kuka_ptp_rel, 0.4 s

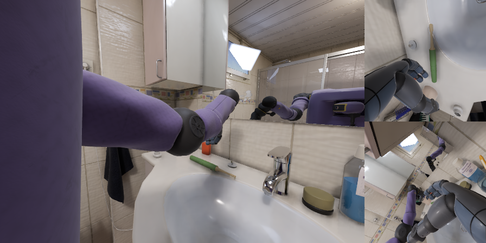R joints 30 23 -20 115 92 -49 60, 451 -48 290, -33 93 15, 93 35 -14, 83, tips 17 -11 104, 26 92 107, 7 92 107. L joints 70 -2 21 49 130 90 117, 625 437 167, -32 80 -50, -72 14 68, 56, tips 17 -4 106, 26 -76 107, 7 -76 107. Torso joints 368. Head 52 6. Camera 210 72 297, 62 78 -11, 78 -62 0

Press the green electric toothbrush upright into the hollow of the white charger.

L: PTP_REL {A1 -5.37, A2 0.14, A3 3.71, A4 4.64, A5 8.80, A6 -14.07, A7 18.51}
L: GRIP(55.9)
